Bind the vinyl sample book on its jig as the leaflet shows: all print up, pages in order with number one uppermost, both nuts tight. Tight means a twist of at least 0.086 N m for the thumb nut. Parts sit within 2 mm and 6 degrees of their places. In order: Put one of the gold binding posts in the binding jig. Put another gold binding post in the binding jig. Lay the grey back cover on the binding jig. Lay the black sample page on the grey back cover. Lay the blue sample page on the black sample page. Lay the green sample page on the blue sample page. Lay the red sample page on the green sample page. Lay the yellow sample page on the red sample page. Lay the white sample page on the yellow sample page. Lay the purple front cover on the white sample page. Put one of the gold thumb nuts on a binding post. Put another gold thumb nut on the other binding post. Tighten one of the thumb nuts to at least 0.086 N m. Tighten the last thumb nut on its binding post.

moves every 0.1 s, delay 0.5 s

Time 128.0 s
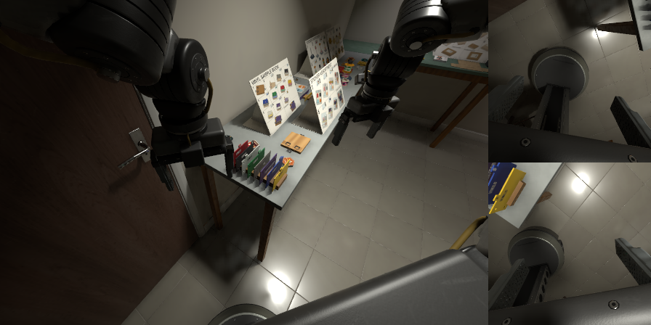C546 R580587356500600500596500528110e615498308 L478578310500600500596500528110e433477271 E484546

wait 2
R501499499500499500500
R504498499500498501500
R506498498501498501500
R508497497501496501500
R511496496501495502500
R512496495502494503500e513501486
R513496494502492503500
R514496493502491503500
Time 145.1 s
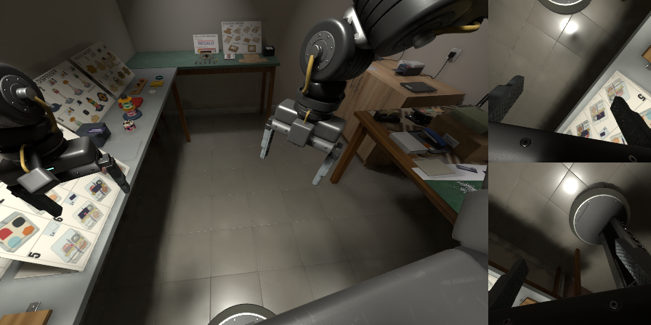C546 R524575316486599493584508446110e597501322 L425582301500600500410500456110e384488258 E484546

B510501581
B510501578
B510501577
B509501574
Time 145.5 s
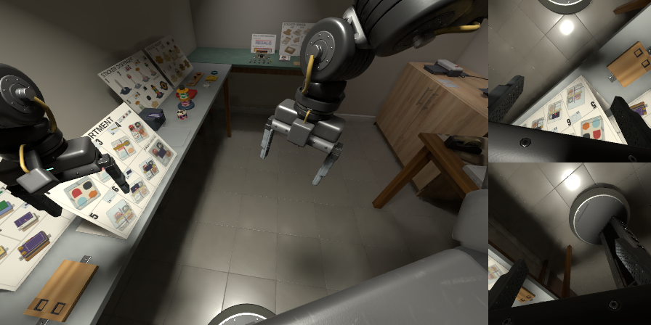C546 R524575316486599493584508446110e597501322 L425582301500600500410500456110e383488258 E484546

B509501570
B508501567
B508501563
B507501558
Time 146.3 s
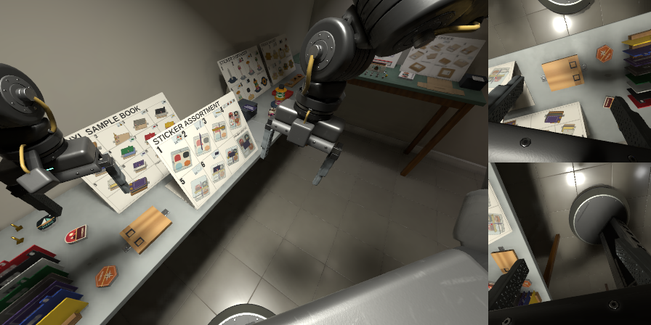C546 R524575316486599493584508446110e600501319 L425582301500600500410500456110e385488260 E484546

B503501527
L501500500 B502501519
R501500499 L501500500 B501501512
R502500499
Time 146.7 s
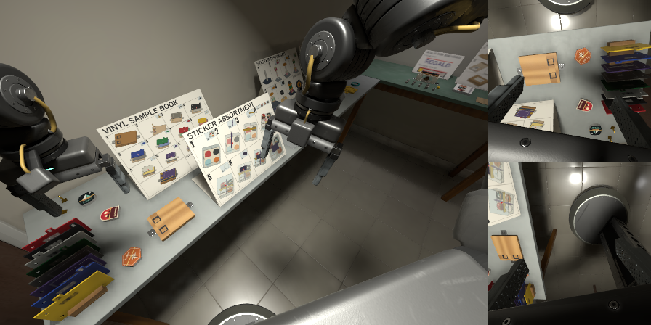C546 R524575316486599493584508446110e598501322 L425582301500600500410500456110e384488258 E484546

hold
hold
hold
L500500500
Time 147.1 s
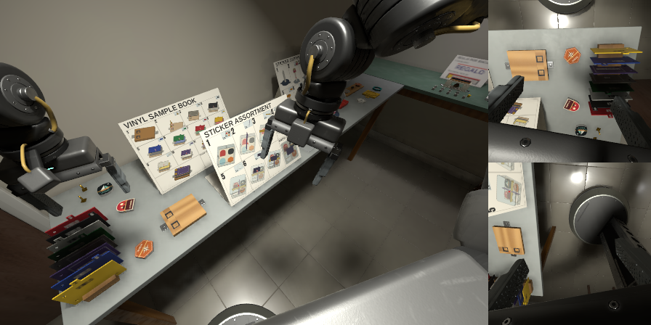C546 R524575316486599493584508446110e598501322 L425582301500600500410500456110e384488258 E484546

hold
hold
hold
B500500500 E506502
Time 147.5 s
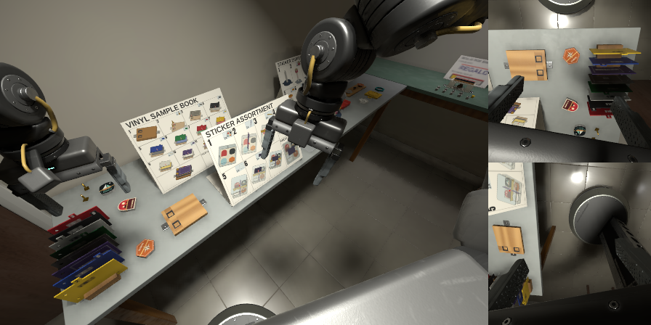C546 R525575316486599493584508446110e598501322 L425582301500600500410500456110e384488258 E484546

E526507
E550513
E563516
E555514
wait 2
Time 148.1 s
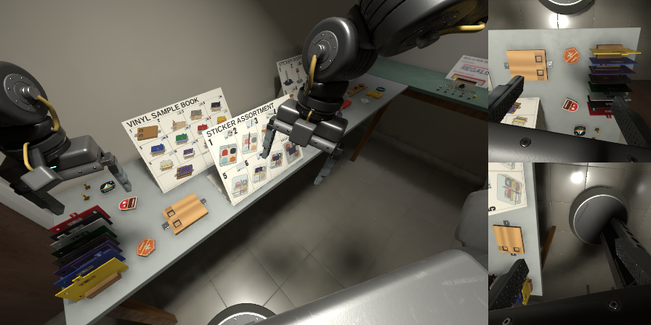C546 R526574316486599493583508445110e599501321 L426582302500600500410500457110e384488260 E485546

hold
hold
hold
hold
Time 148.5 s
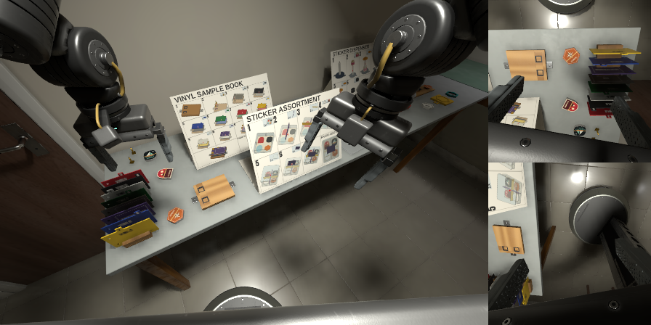C550 R546573308485599497567508426110e619499294 L447581319500600500402500481110e396487289 E499550

hold
L495503505501491500460
L490508511502480500460
L482515521502470500460e487519512
L474521529503463500460e482527515
L469525534503460499460e478534516
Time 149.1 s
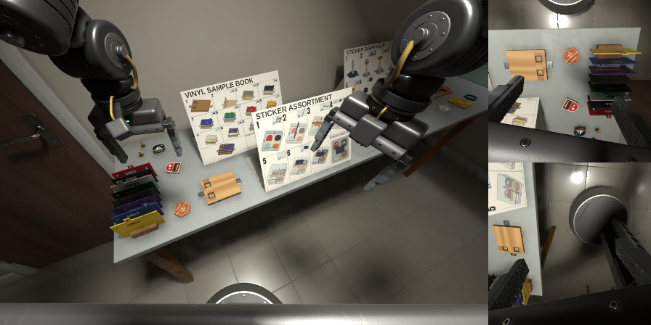C550 R548573307485599497566508425110e620499292 L448580320500600500402500482110e397487290 E500550

L467526535504459499460e479534514
L467526536504459499460
L467526536504459498466
L467526536505459497500
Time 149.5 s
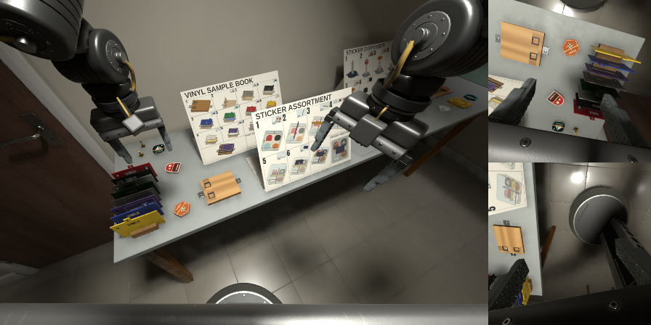C550 R548573307485599497566508425110e620499293 L440586329500600503418502443070e391494295 E500550

L467526537505459497500
L467526536505460497500e489531509
L467526536505460496500
L466526537505459495500
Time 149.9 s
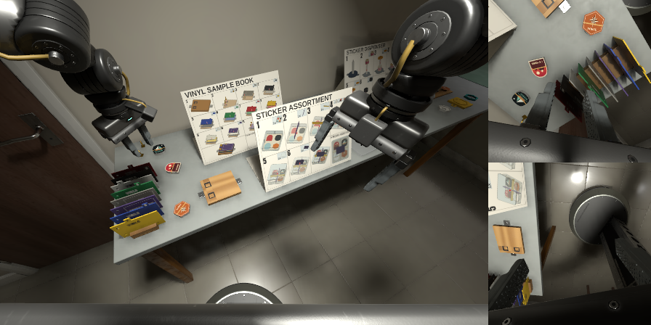C550 R548573307485599497566508425110e620499292 L428596342499600507458506409029e385505299 E500550

L467526537505459495500
L468526537505460495500
L468525537505461494500
L467526537506460493500
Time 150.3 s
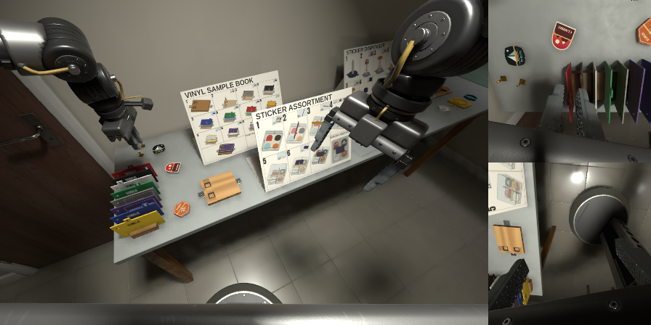C550 R548573307485599497566508425110e620499292 L412610359498599513526513404016e379521304 E500550

L468526536506460493500e510527513
L472529532506460492500
L479530526506461492500
L488526515505468493500
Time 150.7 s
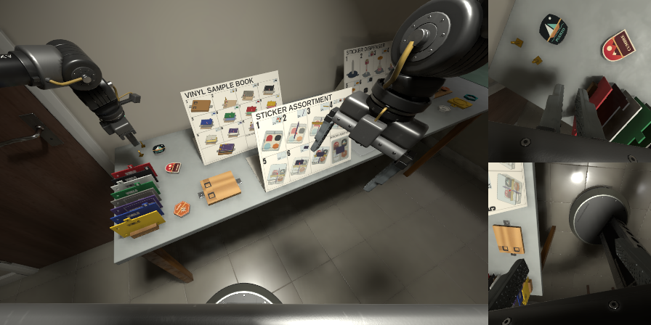C550 R548573307485599497566508425110e620499292 L397621375497598517577513438016e379534308 E500550

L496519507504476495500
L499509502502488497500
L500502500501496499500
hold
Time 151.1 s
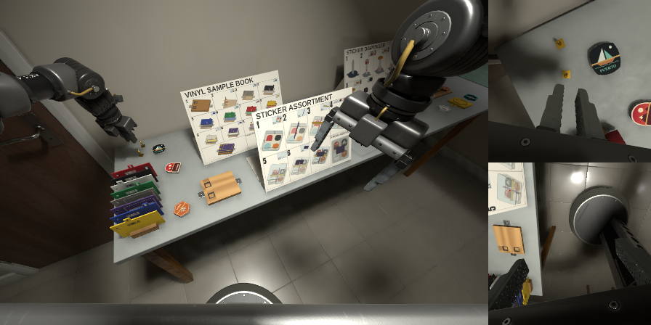C550 R548573307485599497566508425110e620499292 L385634388497597523600505494016e383547314 E500550

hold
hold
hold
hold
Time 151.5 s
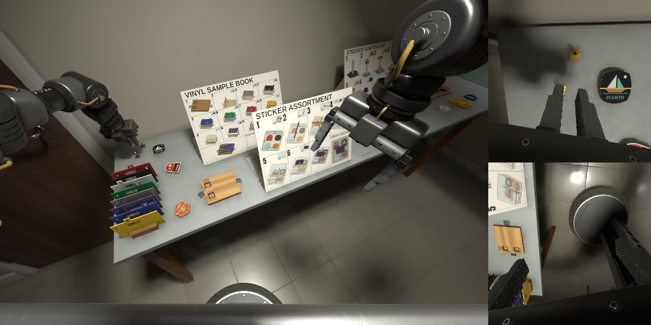C550 R548573307485599497566508425110e620499292 L384639390496597525599500517016e384552314 E500550

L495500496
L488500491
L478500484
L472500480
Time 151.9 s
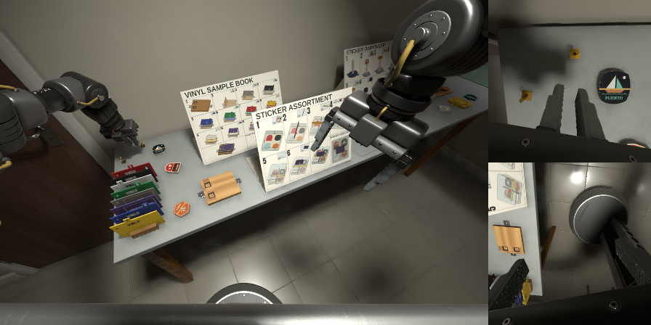C550 R548573307485599497566508425110e620499292 L384639390496597525599500517016e383552314 E500550

L475500483500501500500
L484500489
L492500494
hold
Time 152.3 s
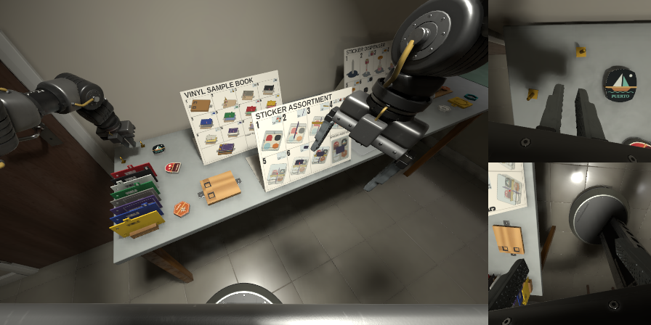C550 R548573307485599497566508425110e619499292 L379639386496597525599500516016e378552310 E500550

hold
hold
L498506499e501500501
L497513498
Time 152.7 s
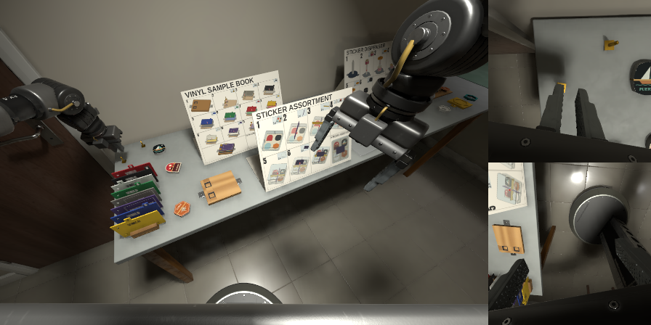C550 R548573307485599497566508425110e620499292 L371639381496597526599500515016e372551305 E500550

L497518498
L496521498500499500500
L497519499
L499514500
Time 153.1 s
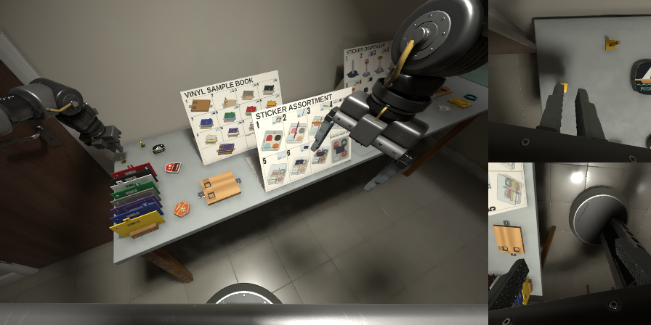C550 R548573307485599497566508425110e620499292 L371640381496597525599500516016e372551305 E500550

L501508499
hold
hold
L500499500501500500484
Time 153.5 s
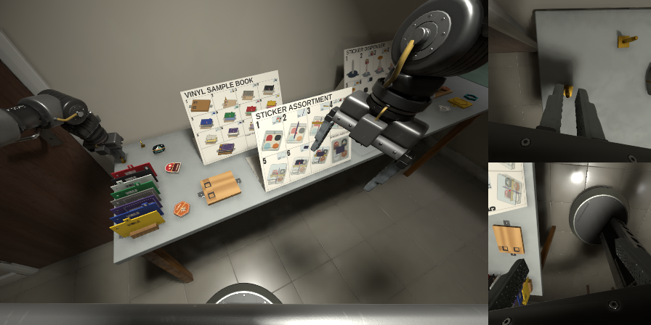C550 R548573307485599497566508425110e620499292 L369648380496597525599500516016e373556306 E500550

hold
hold
hold
L500499500
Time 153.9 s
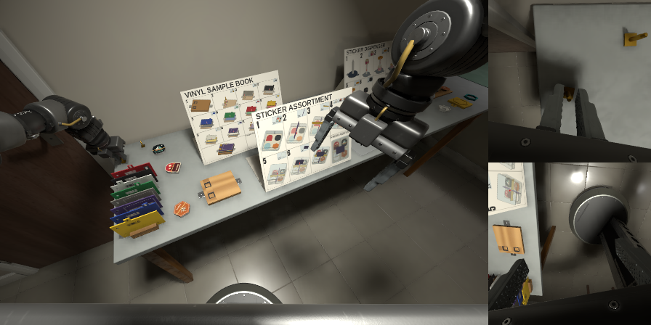C550 R548573307485599497566508425110e620499292 L369650380496597525599500516016e373558306 E500550

L500492500
L501484500499501500500
L509476497499505501500
L521472493499509501500
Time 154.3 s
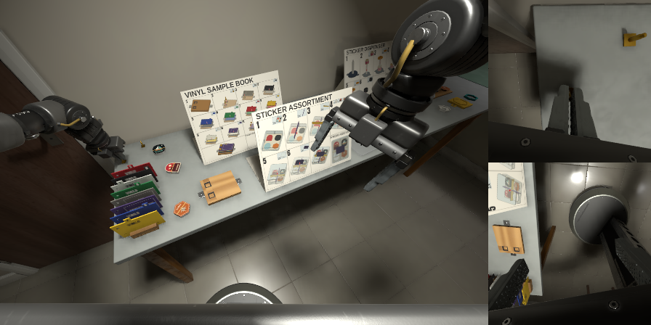C550 R548573307485599497566508425110e620499292 L369650380496596526599500516005e373557305 E500550

L536480488498514500500e496480496
L548493483497518500500
L553500482497519500500
L552502482498519500500
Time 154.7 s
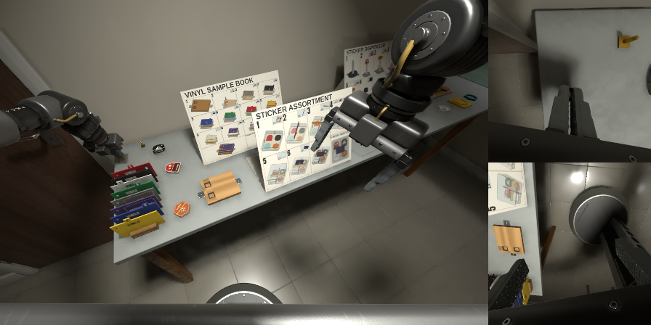C550 R548573307485599497566508425110e620499292 L371644380496597525599500513005e372554305 E500550

L551501483498519500500
L553500482498520500500e509495508
L553500482499520499500e512496510
L553500482499519499500e515497512
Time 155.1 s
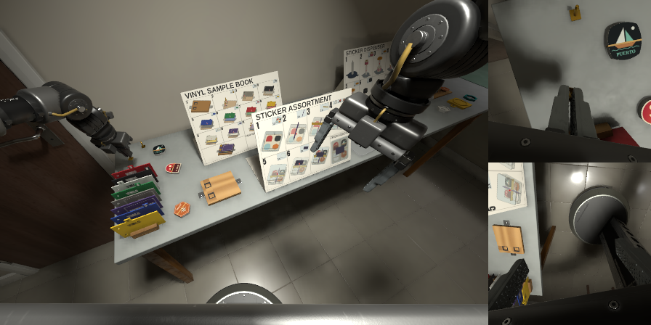C550 R548574307485599497566508425110e620500293 L390640373501597523599501489005e370549304 E500550

L553500482499519499500e515498512
L552500483499519499500e517498513
L551501483500520499500e519501514
L552501483500520498500e522500515
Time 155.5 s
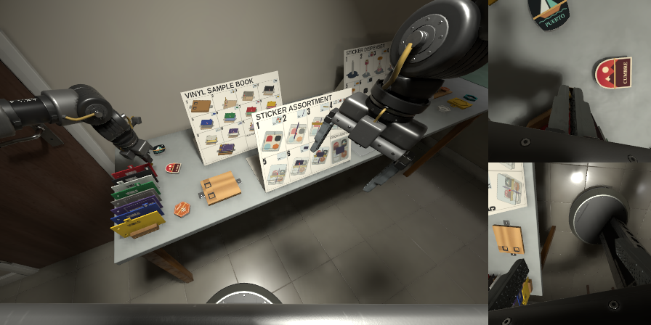C550 R548574307485599497566508425110e620500293 L412640366507598520592501460005e374547307 E500550

L552501482500519498500
L552500482501519498500
L549500483502519498500
L543502485502518498500
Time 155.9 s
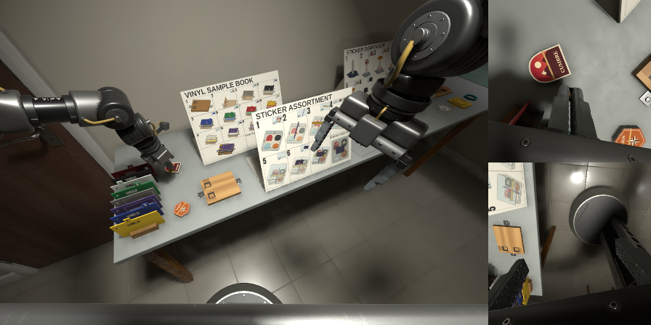C550 R548573307485599497566508425110e620499292 L436640358513598516576500435005e382546313 E500550

L528508490501516498500e517504508
L513511496501512499500
L503508499501506499500
hold
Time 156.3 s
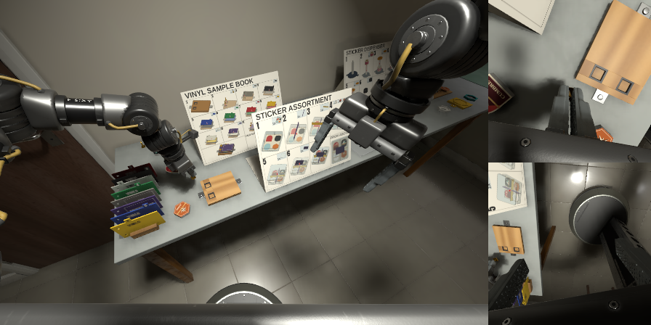C550 R548574307485599497566508425110e620500293 L458640351520597513554500416005e393548319 E500550

hold
hold
L501500500
L501502500
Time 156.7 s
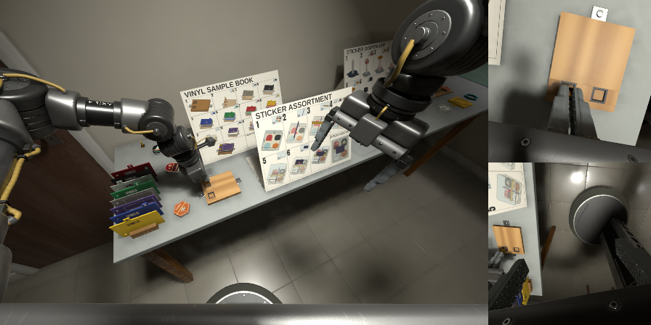C550 R548573307485599497566508425110e620499292 L466643348524597510538500407005e397549322 E500550

L500504500500501500500
L499505500
L500505500
L500505500
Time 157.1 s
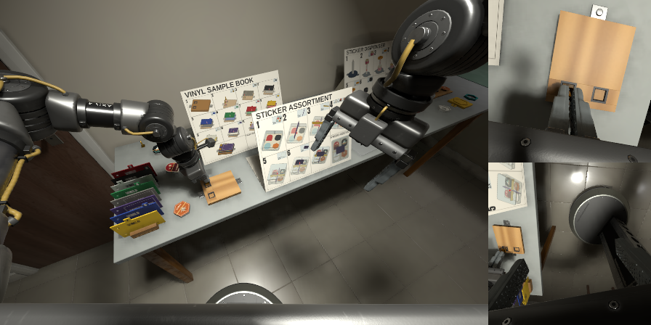C550 R548573307485599497566508425110e620499292 L466643348524596510538500407005e397549322 E500550

L500505500
L500505500
L500504500500500500517
hold
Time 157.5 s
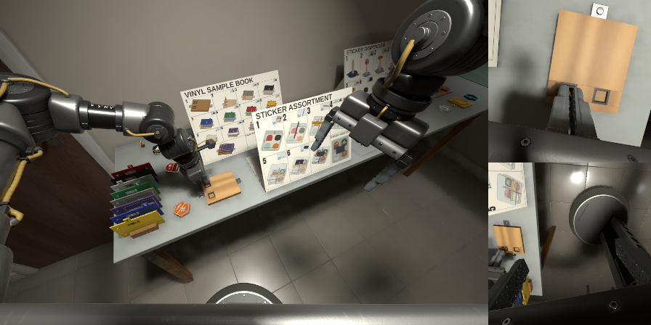C550 R548573307485599497566508425110e620499292 L466645348524596510537500407005e398550322 E500550

hold
hold
hold
L500500499
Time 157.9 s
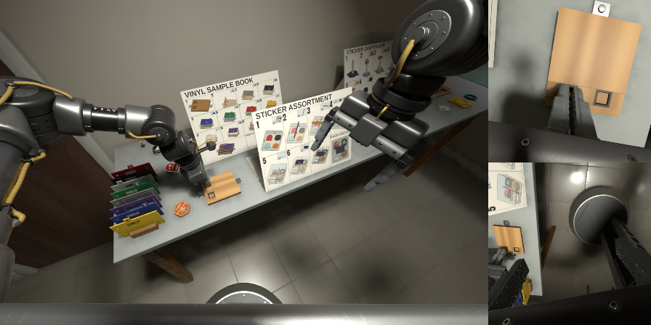C550 R548573307485599497566508425110e620499292 L466647348524596510537500407005e398552322 E500550

hold
hold
hold
L500492500
L499482501500499501494
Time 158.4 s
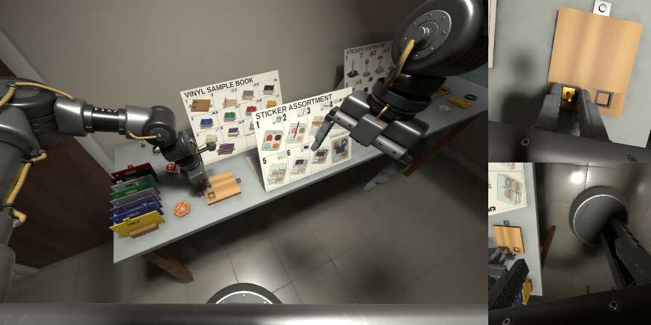C550 R548573307485599497566508425110e620499292 L466648348524596510537500407022e398552322 E500550

L493470505500495501500
L485465510499489502500
L471475519500483502500e487479492
L459488528501479503500
L453496532501477503500
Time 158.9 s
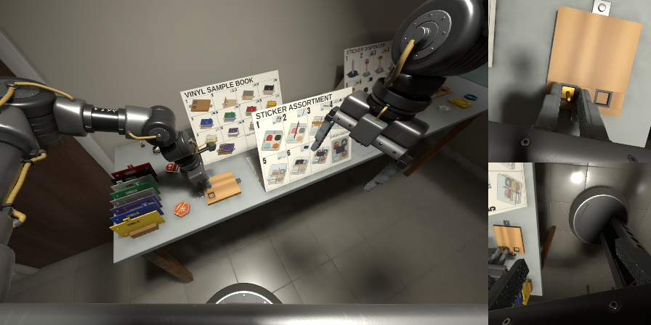C550 R548573307485599497566508425110e620499292 L466645348524597510537500407022e398550322 E500550

L452499533501476502500
L452500533502476502500
L453499532503477502500
L453498532504477501500e492499495
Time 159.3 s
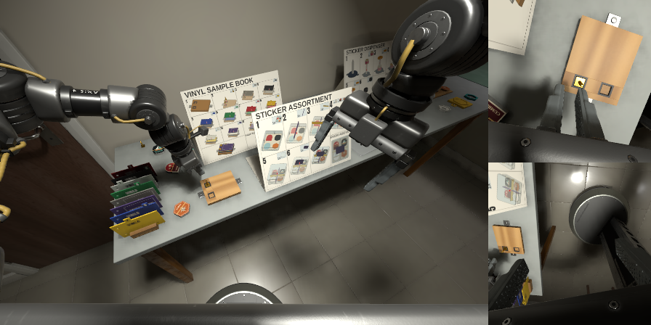C550 R548573307485599497566508425110e619499293 L456634354519597515555502416016e392542319 E500550

L452498532504477501500
L452498533505477500500
L452499533505476500500
L452498532506477500500
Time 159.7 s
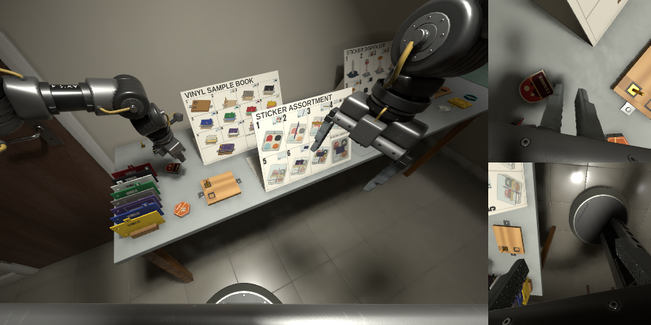C550 R548573307485599497566508425110e620499292 L436633369509597521581505441016e386543315 E500550

L453498532507477499500
L452498533507477499500
L454499532507478499500e509509506
L458505529508478498500e510513507
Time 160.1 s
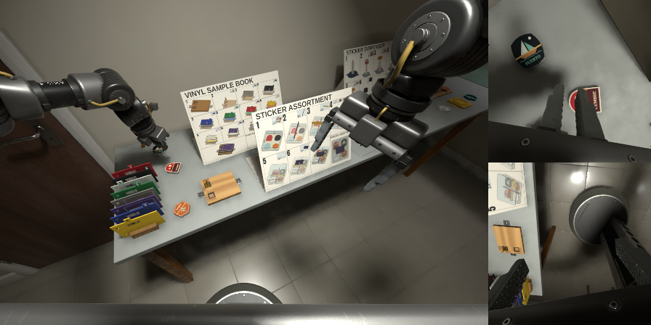C550 R548573307485599497566508425110e620499292 L414633383500596529596508473016e384545314 E500550

L465511525509478498500e511518508
L479515515508482498500
L492516507506487499500
L498511502504493500500
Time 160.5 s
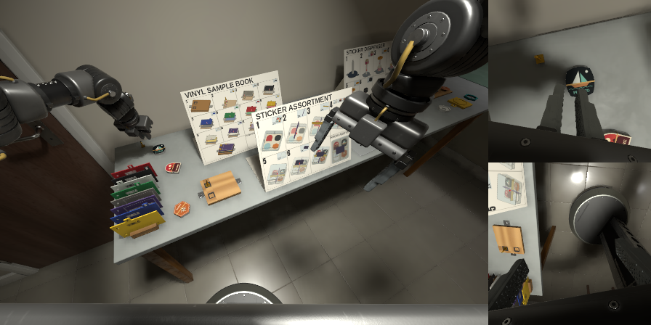C550 R548573307485599497566508425110e620499293 L393632397491593536599507508016e386549316 E500550

hold
hold
L501499500500500500500
hold
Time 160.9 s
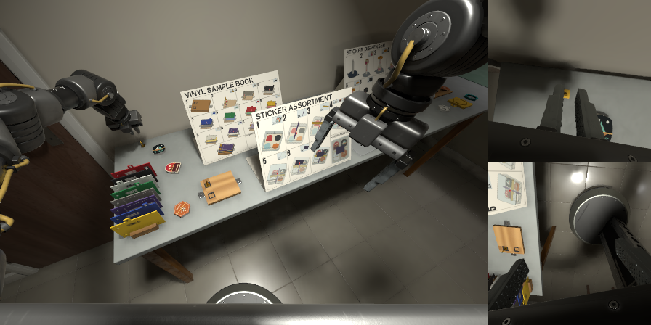C550 R548573307485599497566508425110e620499292 L381637405482589541593501537016e390556318 E500550

L501503500
L501510499
L501516498
L501521498
